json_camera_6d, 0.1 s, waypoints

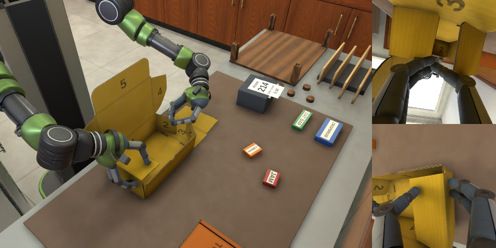R -128 128 798, 49 59 64, -55 78 -30, 51, tips 0 -35 145, 12 32 146, -12 35 146. L -32 -8 943, -59 72 -37, 81 50 -31, 0, tips 0 3 142, 12 -7 145, -12 -11 147. Base. Camera 733, 0 -73 -68
{"right": {"position": [-0.128, 0.128, 0.798], "rotation": [0.677, 0.201, -0.708, -0.548, 0.780, -0.302], "gripper": 0.051, "thumb": [0.000, -0.035, 0.145], "index": [0.012, 0.032, 0.146], "middle": [-0.012, 0.035, 0.146]}, "left": {"position": [-0.032, -0.008, 0.943], "rotation": [0.033, 0.483, 0.875, 0.809, 0.501, -0.307], "gripper": 0.000, "thumb": [0.000, 0.003, 0.142], "index": [0.012, -0.007, 0.145], "middle": [-0.012, -0.011, 0.147]}, "base": [0.000, 0.000, 0.000]}

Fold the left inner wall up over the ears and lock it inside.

{"right": {"position": [-0.126, 0.142, 0.810], "rotation": [0.697, 0.143, -0.702, -0.576, 0.695, -0.430], "gripper": 0.045, "thumb": [0.000, -0.031, 0.145], "index": [0.012, 0.029, 0.146], "middle": [-0.012, 0.029, 0.146]}, "left": {"position": [-0.037, 0.001, 0.947], "rotation": [0.014, 0.484, 0.875, 0.794, 0.526, -0.304], "gripper": 0.006, "thumb": [0.000, 0.011, 0.145], "index": [0.012, -0.011, 0.146], "middle": [-0.012, -0.011, 0.147]}, "base": [0.000, 0.001, 0.000]}
